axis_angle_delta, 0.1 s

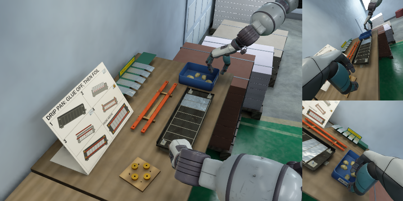R 621 -228 100, 1 0 -100, 100 3 1, 36, tips 21 30 153, 30 86 155, 6 86 154. L 582 517 163, 10 -14 -98, -57 81 -17, 34, tips 21 -31 153, 30 -85 155, 6 -85 154. Base. Camera 425 1113 962, 31 -71 -64, -92 -40 0

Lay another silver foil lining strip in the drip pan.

right position: 3.7 0.7 2.0; rotation: 0.06 -1.00 0.00 4.3; gripper: 3.6; thumb: 0.0 0.0 0.0; index: 0.0 0.0 0.0; middle: 0.0 0.0 0.1
left position: 0.0 0.0 0.0; gripper: 3.4; thumb: 0.0 0.0 0.0; index: 0.0 0.0 0.0; middle: 0.0 0.0 0.0
base: 0.0 0.0 0.0
